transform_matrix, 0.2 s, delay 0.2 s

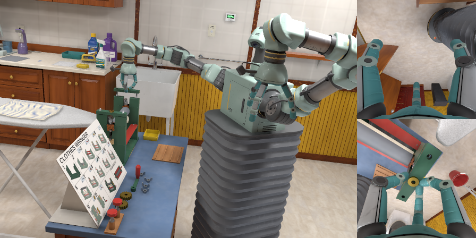R 436 -605 308, 2 2 -100, -46 -89 -3, 19, tips 0 -26 146, 7 12 141, -6 12 141. L 271 407 528, 0 0 -100, 0 -100 0, 142, tips 0 82 147, 71 -41 147, -71 -41 147. Base. Camera 898 1199 840, -38 -86 -35, -92 37 9
right matrix: 0.887 -0.462 0.015 0.436 -0.462 -0.887 0.021 -0.605 0.004 -0.026 -1.000 0.308; gripper: 0.019; thumb: 0.000 -0.026 0.146; index: 0.007 0.012 0.141; middle: -0.006 0.012 0.141
left matrix: 1.000 0.000 -0.002 0.271 0.000 -1.000 0.000 0.407 -0.002 0.000 -1.000 0.528; gripper: 0.142; thumb: 0.000 0.082 0.147; index: 0.071 -0.041 0.147; middle: -0.071 -0.041 0.147
base: 0.000 0.000 0.000

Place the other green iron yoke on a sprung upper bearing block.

right matrix: 0.887 -0.462 0.025 0.436 -0.462 -0.886 0.030 -0.605 0.009 -0.038 -0.999 0.286; gripper: 0.004; thumb: 0.000 -0.002 0.134; index: -0.004 -0.003 0.132; middle: 0.005 -0.003 0.132
left matrix: 1.000 0.000 -0.002 0.271 0.000 -1.000 -0.002 0.407 -0.002 0.002 -1.000 0.528
